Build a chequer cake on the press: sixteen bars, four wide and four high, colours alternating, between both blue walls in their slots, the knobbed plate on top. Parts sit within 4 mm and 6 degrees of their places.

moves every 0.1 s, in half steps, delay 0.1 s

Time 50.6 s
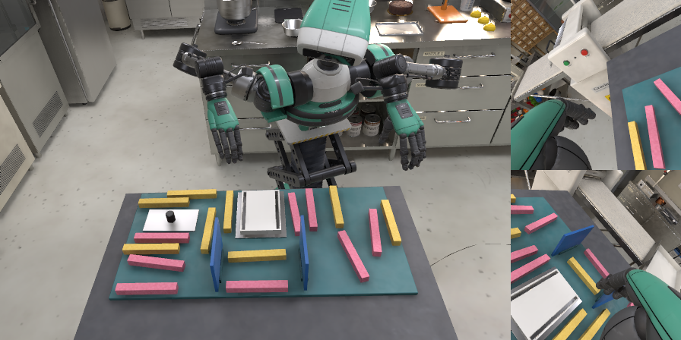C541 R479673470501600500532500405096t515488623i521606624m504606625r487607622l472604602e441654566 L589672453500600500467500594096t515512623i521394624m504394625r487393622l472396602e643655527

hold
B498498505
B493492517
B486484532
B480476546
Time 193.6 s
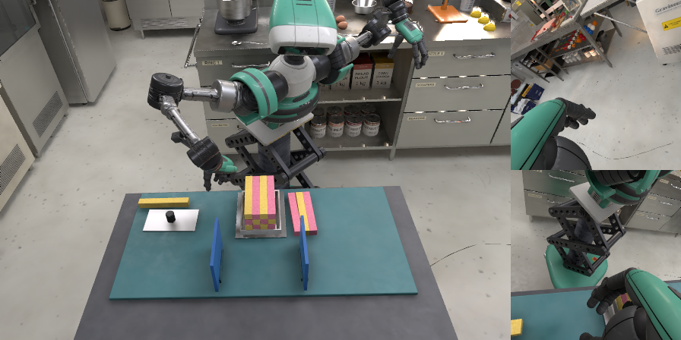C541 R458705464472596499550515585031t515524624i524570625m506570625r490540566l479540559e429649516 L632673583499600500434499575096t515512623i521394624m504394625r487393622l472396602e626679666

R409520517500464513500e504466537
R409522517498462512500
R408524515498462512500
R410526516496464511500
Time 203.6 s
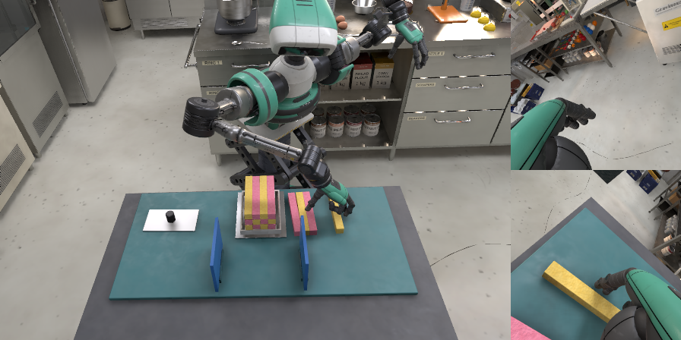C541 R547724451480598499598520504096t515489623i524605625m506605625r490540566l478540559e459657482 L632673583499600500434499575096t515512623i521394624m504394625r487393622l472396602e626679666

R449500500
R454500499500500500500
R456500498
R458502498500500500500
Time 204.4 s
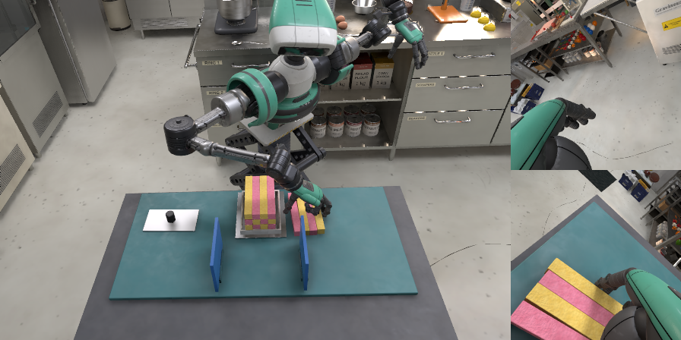C541 R532725452491600499599509504096t515489623i524605624m506605625r490540566l478540559e440677488 L632672583499600500434499575096t515512623i521394624m504394625r487393622l472396602e626679666

R496506507501500484500
hold
hold
hold
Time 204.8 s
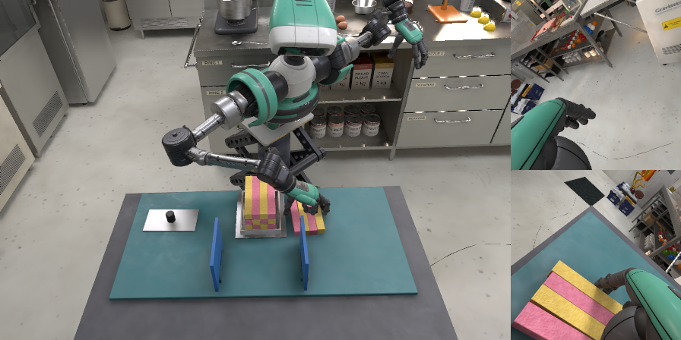C541 R532726453501600500600499504096t515489623i524605624m506605625r490540566l478540559e437691492 L632672583499600500434500575096t515512623i521394624m504394625r487393622l472396602e626679666

hold
hold
hold
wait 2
Re497490501
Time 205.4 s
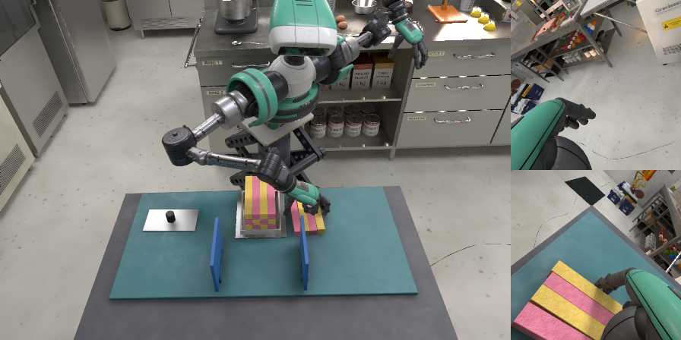C541 R532726453500600500600500504096t515489623i524605624m506605625r490540566l478540559e437691492 L632672583500600500434500575096t515512623i521394624m504394625r487393622l472396602e626679666

Re498482499
Re498482499
R499500502
Re496488499
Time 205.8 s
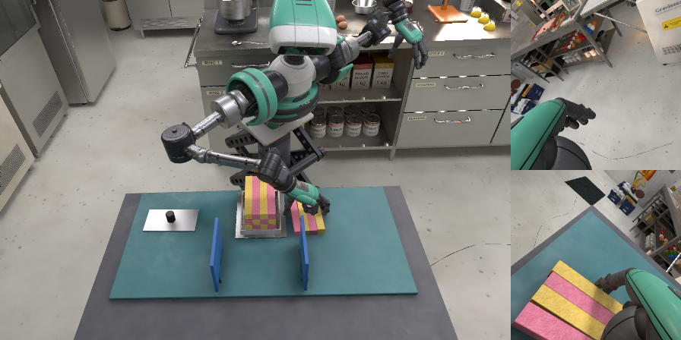C541 R532726453500600500600500504096t515489623i524605624m506605625r490540566l478540559e437688492 L632672583499600500434500575096t515512623i521394624m504394625r487393622l472396602e626679666

hold
Re496488499
hold
hold
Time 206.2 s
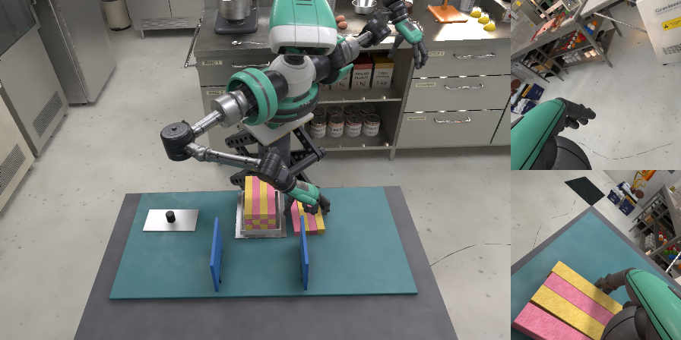C541 R532726453501600500600499504096t515489623i524605624m506605625r490540566l478540559e436685492 L632672583500600500434500575096t515512623i521394624m504394625r487393622l472396602e626678666

R498500499
hold
hold
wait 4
Re501492498
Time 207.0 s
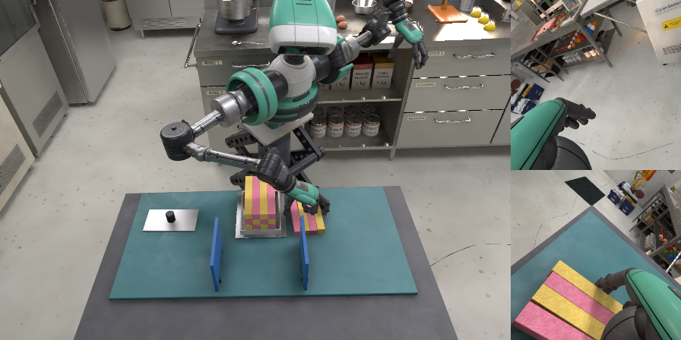C541 R532726453501600500600499504096t515489623i524605624m506605625r490540566l478540559e436685492 L632672583500600500434500575096t515512623i521394624m504394625r487393622l472396602e626678666

hold
hold
hold
hold
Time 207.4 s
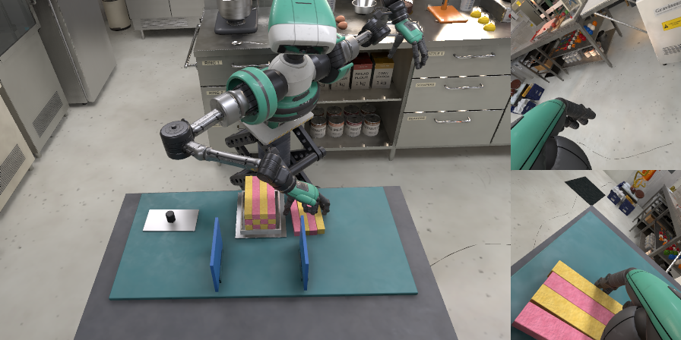C541 R532726453500600500600500504096t515489623i524605624m506605625r490540566l478540559e436684492 L632673583500600500434500575096t515512623i521394624m504394625r487393622l472396602e626678666

hold
hold
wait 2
Re500494500
R498500499
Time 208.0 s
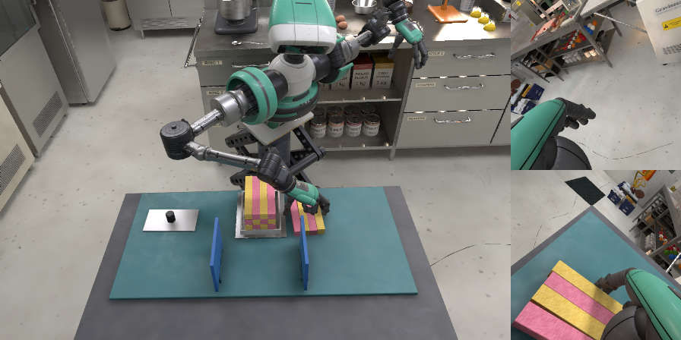C541 R532726453501600500600500504096t515489623i524605624m506605625r490540566l478540559e436684492 L632672583500600500434500575096t515512623i521394624m504394625r487393622l472396602e626678666

hold
hold
hold
Rt500507501i500497501m500497500
R500500500t500512501i500492501m500492500
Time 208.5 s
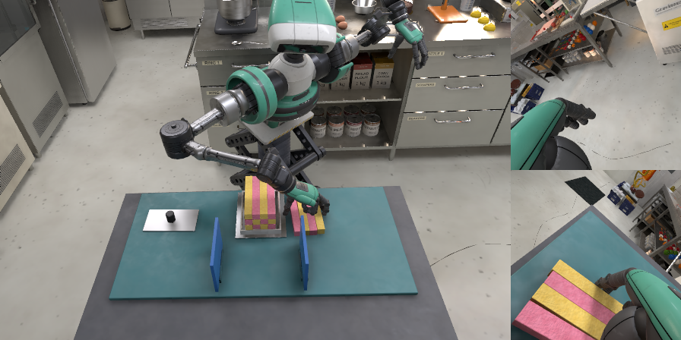C541 R532726453501600500600499504096t515490623i524605625m506605625r490540566l478540559e436684493 L632673583499600500434499575096t515512623i521394624m504394625r487393622l472396602e625678667

Rt500515501i500488501m500488500
Rt500505500i500502499m500488500
Ri500501500m501500500
Rt500507501i500500501m501500500r500500498l501500499
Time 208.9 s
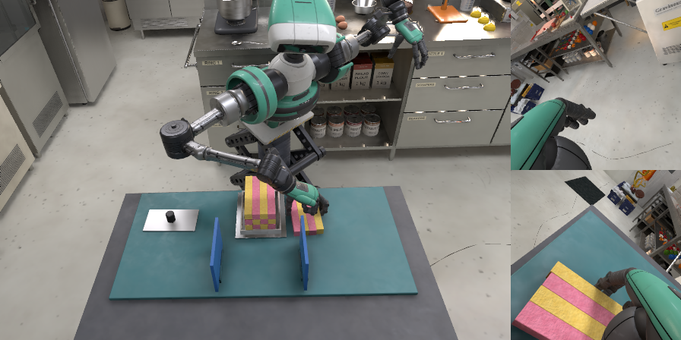C541 R532727453501600500600499504086t515498624i524602625m506597625r490540566l478540559e436684493 L632672583500600500434500575096t515512623i521394624m504394625r487393622l472396602e625678667

Rt500512501i500493501m500498500r500500497l501500497
Rt500512501i500494501m500496500
Rt500512501i500494501m499493500r500500497
Rm500492500r500500497l500500498
